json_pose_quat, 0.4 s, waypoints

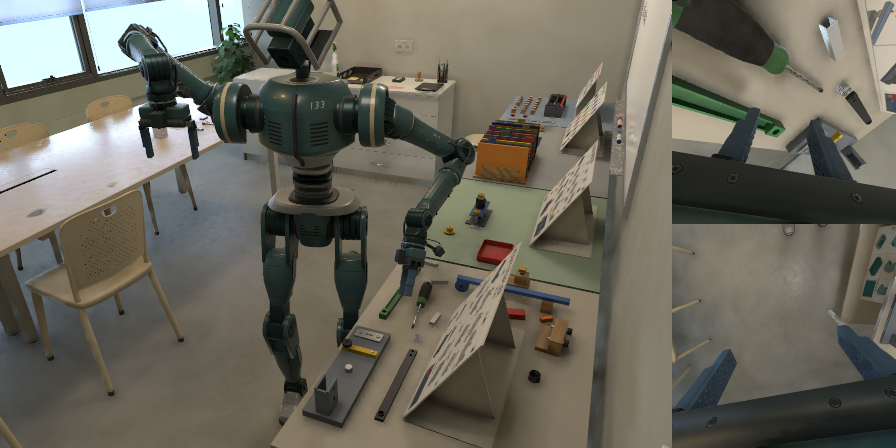R 389 -253 485, 0 0 -100, 0 100 0, 110. L 299 328 59, 57 -13 -81, 81 29 52, 51. Base. Camera 1547 382 925, -87 -17 -46, -18 98 -3
{"right": {"position": [0.389, -0.253, 0.485], "rotation": [0.000, 0.000, -1.000, -0.001], "gripper": 0.110}, "left": {"position": [0.299, 0.328, 0.059], "rotation": [0.276, 0.581, 0.755, 0.129], "gripper": 0.051}, "base": [0.000, 0.000, 0.000]}

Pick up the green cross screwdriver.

{"left": {"position": [0.272, 0.354, 0.067], "rotation": [0.344, 0.323, 0.880, 0.048]}}
